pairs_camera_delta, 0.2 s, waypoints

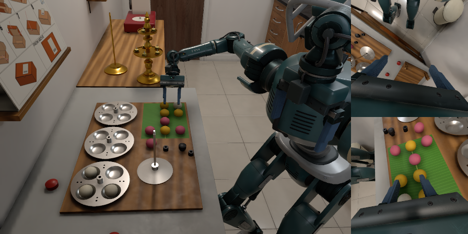R -17 -70 1235, -3 99 -12, -100 -3 -2, 52. L 254 23 562, -3 81 58, 44 53 -72, 110. Base. Camera 729, 3 -81 -58

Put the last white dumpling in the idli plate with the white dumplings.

R: position x=+22 y=-18 z=+28 rotation rx=+0.3 ry=-2.1 rz=-1.7 | L: position x=+0 y=+0 z=+0 | base forward=+0 left=+0 turn_left=+0.0
